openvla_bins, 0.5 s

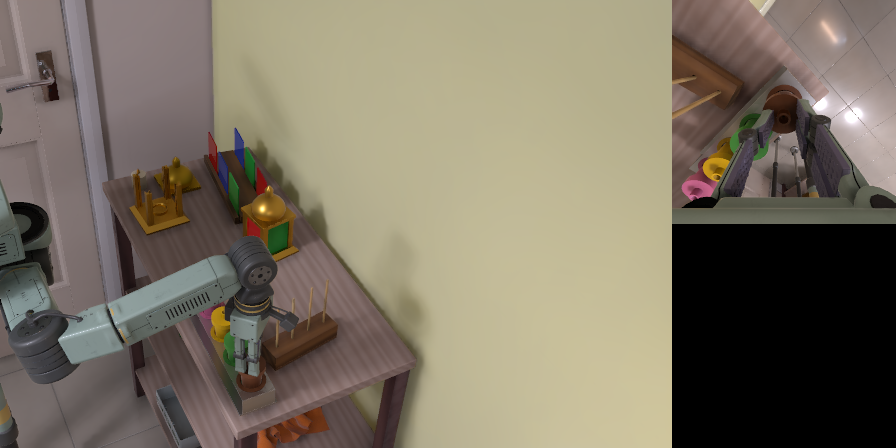R -160 252 1509, -8 76 64, -28 60 -75, 30. Base. Camera 1288, 8 -76 -64

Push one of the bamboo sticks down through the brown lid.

139 76 98 120 147 105 66 128 128 128
